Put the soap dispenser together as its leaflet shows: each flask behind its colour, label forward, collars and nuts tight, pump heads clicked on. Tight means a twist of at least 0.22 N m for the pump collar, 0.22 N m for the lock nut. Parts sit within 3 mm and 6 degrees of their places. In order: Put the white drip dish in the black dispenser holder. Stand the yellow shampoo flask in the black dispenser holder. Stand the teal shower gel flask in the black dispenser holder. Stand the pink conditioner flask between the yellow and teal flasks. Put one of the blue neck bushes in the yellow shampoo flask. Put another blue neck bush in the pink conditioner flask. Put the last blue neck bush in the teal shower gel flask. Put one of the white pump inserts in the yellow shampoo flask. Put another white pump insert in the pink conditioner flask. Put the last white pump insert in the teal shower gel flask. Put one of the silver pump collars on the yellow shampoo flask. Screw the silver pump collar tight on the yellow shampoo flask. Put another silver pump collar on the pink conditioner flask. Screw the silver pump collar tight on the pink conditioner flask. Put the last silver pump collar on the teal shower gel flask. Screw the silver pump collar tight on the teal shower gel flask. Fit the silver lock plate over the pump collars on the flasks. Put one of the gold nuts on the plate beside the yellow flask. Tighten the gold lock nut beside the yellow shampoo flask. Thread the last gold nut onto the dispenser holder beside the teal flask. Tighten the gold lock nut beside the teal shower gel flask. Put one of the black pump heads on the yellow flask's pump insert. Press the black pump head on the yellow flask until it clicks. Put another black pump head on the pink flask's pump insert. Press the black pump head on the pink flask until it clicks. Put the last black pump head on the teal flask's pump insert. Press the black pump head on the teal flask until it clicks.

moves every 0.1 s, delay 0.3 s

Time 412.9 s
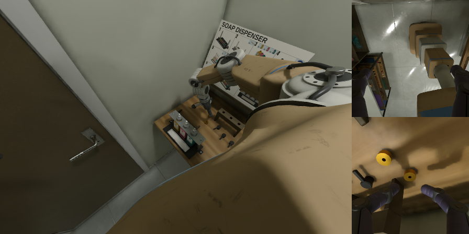C555 R555670376540591506484501599033t500475646i500524646e549566343 L403557254512598486577500564126t500575646i500426647e399484208 E460555

R503515497
R504516497
R504514498501500500500
R504512499
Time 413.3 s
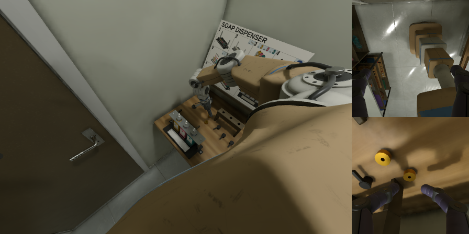C555 R555672376540591507483500599035t500474646i500525647e548567343 L403556254512598486577500564126t500575646i500426647e399484208 E460555

R503510498
hold
R500499498
Ri500501500
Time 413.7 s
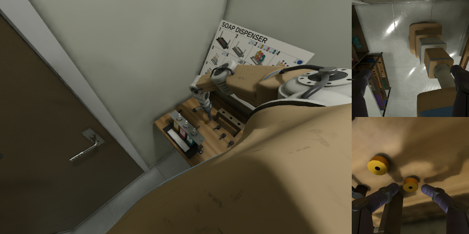C555 R557679376540591507483500599036t500473646i500525647e545574339 L403556254512598486577500564126t500575646i500426647e399484208 E460555

hold
Rt500505500i500496500
hold
hold
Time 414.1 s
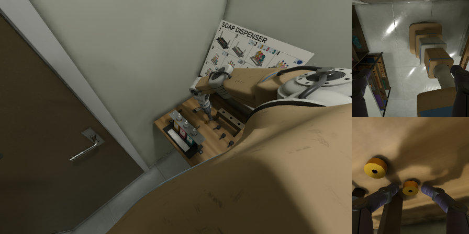C555 R557681377540591507483500599036t500473646i500525646e543576338 L403556254512598486577500564126t500575646i500426647e399484208 E460555

Rt500505500i500495500
Rt500505500i500495500
Rt500505500
Rt500505500i500495500
Rt500502499i500497499
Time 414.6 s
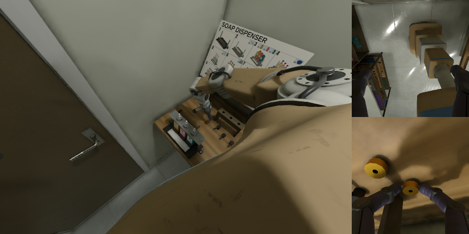C555 R557681376540591507483500599027t500478646i500521647e543576338 L403557254512598486577500564126t500575646i500426647e399484209 E460555

Rt500506498i500491497
Rt500510496i500485494
R500498499t500512496i500484494
R500490499t500512496
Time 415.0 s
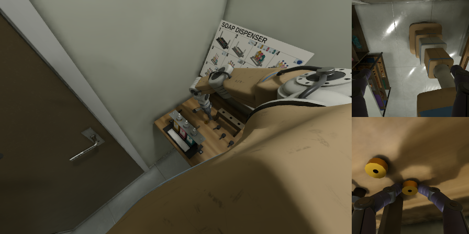C555 R557681377540591507483500598023t500479646i500519647e543576338 L403557254512598486577500564126t500575646i500426647e399484209 E460555

R499481498501499500500t500510497i500488496
R492474494500494500500t500506498i500492497
R482470489500488500500t500507498i500490497
R473466487500480500500t500506498i500492497e508470513
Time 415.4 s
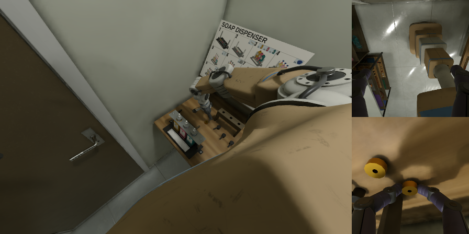C555 R557680377540591508483500598020t500481646i500517646e545574339 L403556254512598486577500564126t500575646i500426647e399484208 E460555

R468464487500474499500t500507498i500490496
R465464488500470499500t500508497i500488495
R463466489499470499500t500509497i500486495
R462468489499470499500t500510496i500485494
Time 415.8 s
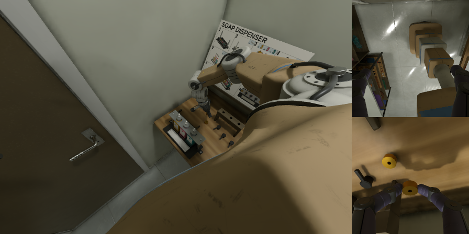C555 R550668374538591515465499594021t500481646i500518646e552562345 L403556254512598486577500564126t500575646i500426647e399484208 E460555

R462471490499470500500t500511496i500484494
R460472490500470500500
R459474490500471500500
R457477490500470499500t500507498i500489497e482484502
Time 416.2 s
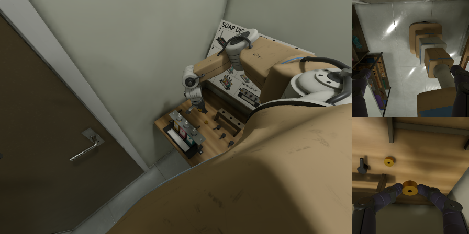C555 R532652369526591532424499565020t500481646i500517646e552550348 L403556254512598486577500564126t500575646i500426647e399484208 E460555

R456483489500470499500t500508498i500488496
R457491489500471500500t500509497i500486495
R460500488499474500500t500511496i500484493
R470508490500479500500i500484494
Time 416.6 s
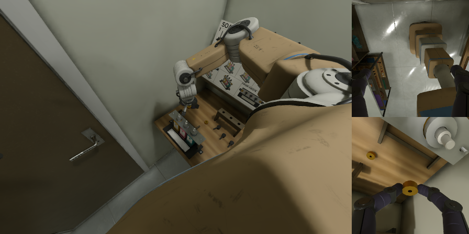C555 R515643366512591539405499530020t500481646i500517646e547546349 L403556254512598486577500564126t500575646i500426647e399484208 E460555

R480512492500483501500i500483494
R491508495500491501500
hold
Rt500509497i500486495
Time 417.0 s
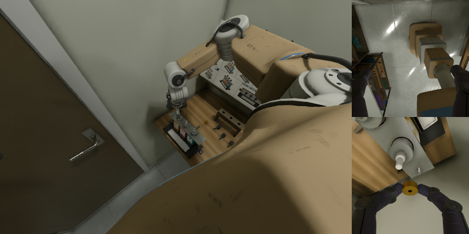C555 R497644362495591541401500488020t500481646i500517646e541547348 L403557254512598486577500564126t500575646i500426647e399484208 E460555

Rt500506498i500491497
Rt500505499i500492498
hold
Ri500492497
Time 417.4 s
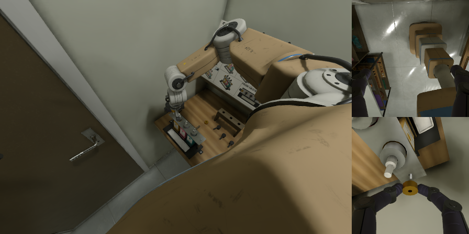C555 R495645361493591540401500483020t500481646i500517647e540547348 L403557254512598486577500564126t500575646i500426647e399484208 E460555

hold
hold
R501500499500499500500
R501502499
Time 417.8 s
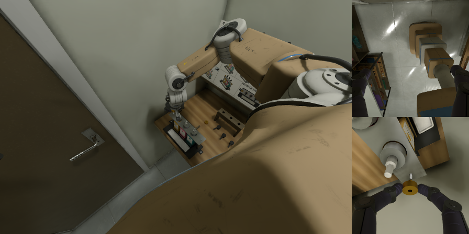C555 R496645361493591540401500483021t500481646i500518647e541547348 L403557254512598486577500564126t500575646i500426647e399484208 E460555

R501503499500500500500
R500504499
R500504499
R500504498
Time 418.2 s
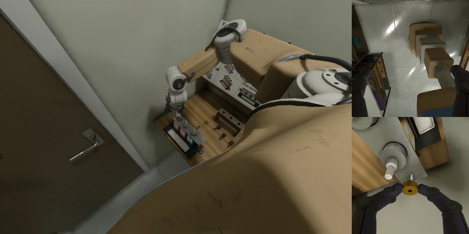C555 R496647361493591540402500483021t500481646i500518647e541548348 L403557254512598486577500564126t500575646i500426647e399484208 E460555

R500505498t500507497i500491497
R501505499t500508497i500489496
R501503499t500505498i500492498
hold
